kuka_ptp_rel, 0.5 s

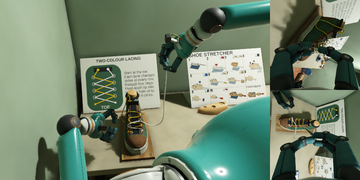R joints 122 80 -85 127 79 -60 96, 494 -132 346, 67 26 -70, 74 -31 59, 0, tips 0 -8 130, 12 4 131, -12 2 131. L joints 39 16 0 100 60 -81 145, 546 61 118, 37 -78 -50, 27 -43 86, 13, tips 0 16 130, 12 -15 131, -12 -14 131. Torso joints 471. Base. Camera -125 320 613, 79 -42 -44, -49 -87 -5

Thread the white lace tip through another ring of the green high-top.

R: PTP_REL {A1 -2.63, A2 -15.71, A3 -4.55, A4 -11.77, A5 5.25, A6 -11.45, A7 24.83}
L: PTP_REL {A1 0.15, A2 0.05, A3 0.05, A4 0.16, A5 -0.01, A6 -0.08, A7 0.14}
L: GRIP(13.2)
